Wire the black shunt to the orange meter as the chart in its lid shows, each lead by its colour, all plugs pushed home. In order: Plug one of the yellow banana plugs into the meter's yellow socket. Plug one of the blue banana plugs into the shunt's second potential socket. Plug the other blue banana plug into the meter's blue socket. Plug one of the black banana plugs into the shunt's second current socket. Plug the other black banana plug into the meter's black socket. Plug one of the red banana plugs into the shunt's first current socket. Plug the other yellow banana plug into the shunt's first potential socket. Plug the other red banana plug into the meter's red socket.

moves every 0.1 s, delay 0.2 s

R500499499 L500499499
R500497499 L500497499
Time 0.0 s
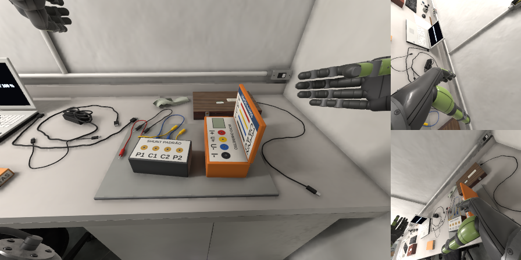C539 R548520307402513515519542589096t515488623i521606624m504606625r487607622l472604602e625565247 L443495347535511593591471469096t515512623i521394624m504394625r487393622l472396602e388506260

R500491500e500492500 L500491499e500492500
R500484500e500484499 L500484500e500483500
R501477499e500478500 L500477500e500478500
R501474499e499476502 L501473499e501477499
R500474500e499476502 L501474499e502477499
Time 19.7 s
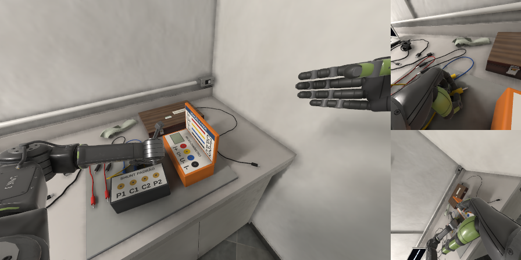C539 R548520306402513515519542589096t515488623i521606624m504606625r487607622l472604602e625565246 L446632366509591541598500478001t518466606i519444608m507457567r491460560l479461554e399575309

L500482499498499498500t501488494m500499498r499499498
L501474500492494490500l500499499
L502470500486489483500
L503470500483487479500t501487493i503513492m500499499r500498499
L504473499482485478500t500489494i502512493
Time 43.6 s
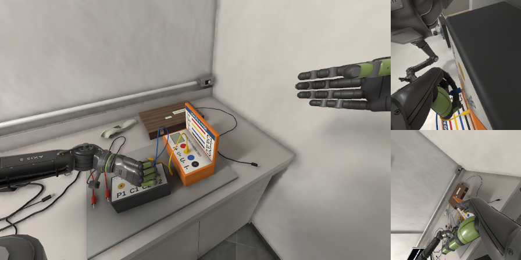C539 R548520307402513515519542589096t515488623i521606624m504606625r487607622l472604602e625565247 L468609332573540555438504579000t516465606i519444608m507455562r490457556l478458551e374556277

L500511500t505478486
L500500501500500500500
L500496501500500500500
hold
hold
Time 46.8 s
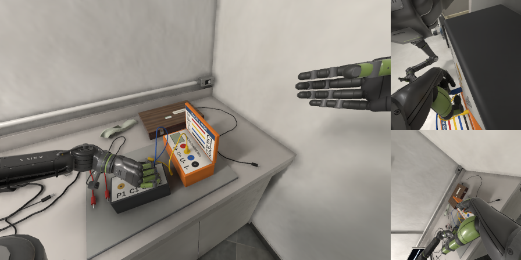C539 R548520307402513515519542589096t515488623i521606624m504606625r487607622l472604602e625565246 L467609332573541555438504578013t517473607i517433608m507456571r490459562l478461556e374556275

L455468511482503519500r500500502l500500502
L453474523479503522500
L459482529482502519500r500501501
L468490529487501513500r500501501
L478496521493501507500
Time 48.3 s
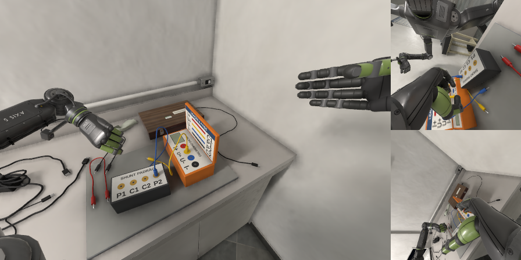C539 R548520307402513515519542589096t515488623i521606624m504606625r487607622l472604602e625565246 L437594344552580528440511580011t517472607i517434607m507456574r490460566l478461559e377556283

L506502500
L511507501499498501500t500502500i500499500
L515513502493489503500
L516516502488480504500t500503500i500497500
L513515501485475505500
L509513500484473506500t500503500i499497500
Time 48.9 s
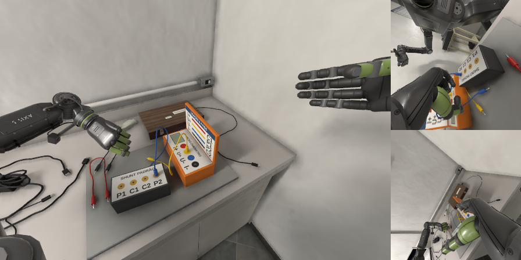C539 R548520307402513515519542589096t515488623i521606624m504606625r487607622l472604602e625565246 L441599345547584528431514571013t517473607i517433608m507456574r490460566l478461559e377557284

L508512500485473506500
L507512500485473505500t500503500i500498500
L506513501484473505500i500498500
L506513501484474506500t500503500i500497500
L506513501484474506500
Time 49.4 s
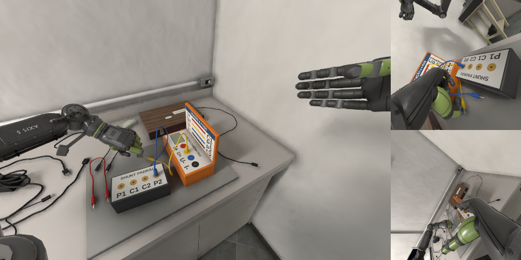C539 R548520307402513515519542589096t515488623i521606624m504606625r487607622l472604602e625565246 L445608346525595518405521523019t517477607i517429608m507456574r490460566l478461559e376557282

L505513501485473506500
L504514501485473506500
L503515501485474505500
L502519500486477504500
L502522500489482504500
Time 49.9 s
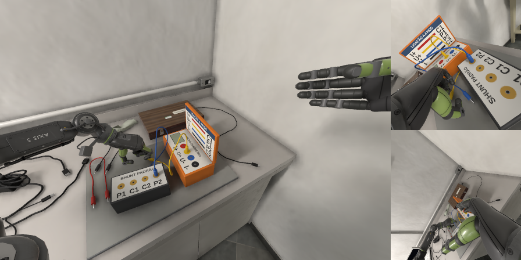C539 R548520307402513515519542589096t515488623i521606624m504606625r487607622l472604602e625565246 L447616347511599498404511474023t517479607i517427608m507456574r490460566l478461559e377557283

L502518500495490502500
L501511499499497501500
L500504498
hold
L500499499500500500500
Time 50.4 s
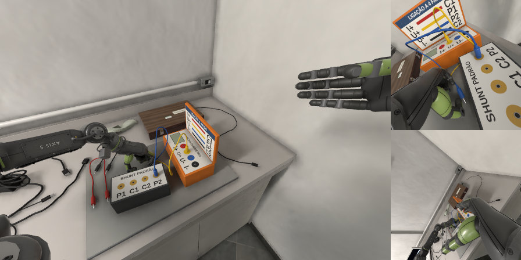C539 R548520307402513515519542589096t515488623i521606624m504606625r487607622l472604602e625565246 L447626347509598485414500449023t517479607i517427608m507456574r490460566l478461559e378560285

hold
hold
hold
L501499498500499500500
L502500496500498500500
L503502495500497500500
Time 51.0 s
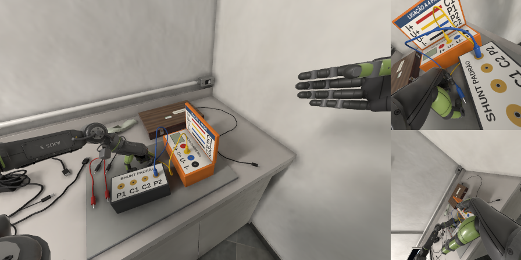C539 R548520307402513515519542589096t515488623i521606624m504606625r487607622l472604602e625565246 L447626347509598485414500449023t517479607i517427608m507456574r490460566l478461559e378560285

L504502495501496500500
L504501495501496500500
L503501495500496500500
L503502495500496500500
L503502496501497500500
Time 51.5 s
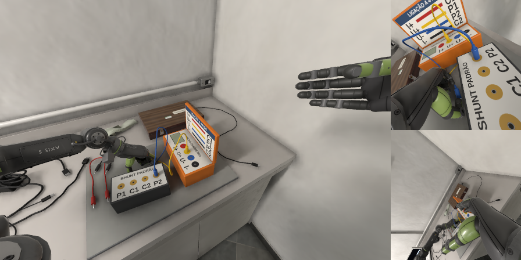C539 R548520307402513515519542589096t515488623i521606624m504606625r487607622l472604602e625565246 L449627345510598486418500443023t517479607i517427608m507456574r490460566l478461559e378559284

L502502497501498500500
L501503498
L501503499
L501503499
L500504499
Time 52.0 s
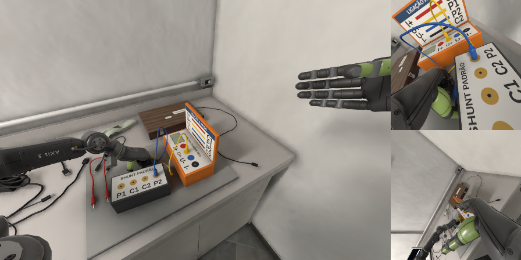C539 R548520307402513515519542589096t515488623i521606624m504606625r487607622l472604602e625565246 L450629344510599487420500440023t517479607i517427608m507456574r490460566l478461559e377559284

L500504499
L500504498t499500500
L500504498
L500498499
Li499501501
